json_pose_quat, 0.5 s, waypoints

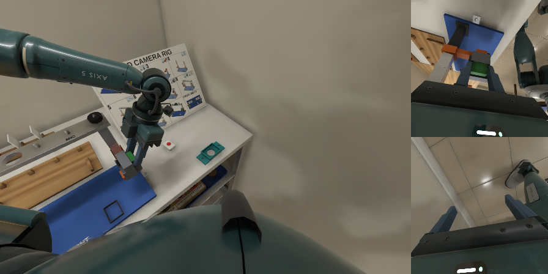R 137 -355 429, 0 -1 -100, -66 75 -1, 110. L 340 246 947, -37 37 -86, -63 -77 -6, 35. Base. Head 9 49. Camera 106 11 1327, 65 10 -75, 15 -99 0
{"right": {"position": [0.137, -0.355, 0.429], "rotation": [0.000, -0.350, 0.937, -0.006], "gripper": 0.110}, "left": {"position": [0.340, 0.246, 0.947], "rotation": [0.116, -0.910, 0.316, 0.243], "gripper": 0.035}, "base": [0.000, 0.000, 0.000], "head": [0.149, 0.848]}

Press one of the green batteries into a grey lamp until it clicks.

{"right": {"position": [0.138, -0.355, 0.430], "rotation": [0.000, -0.349, 0.937, -0.006]}, "left": {"position": [0.342, 0.249, 0.949], "rotation": [0.090, -0.910, 0.324, 0.243], "gripper": 0.000}, "head": [0.151, 0.848]}
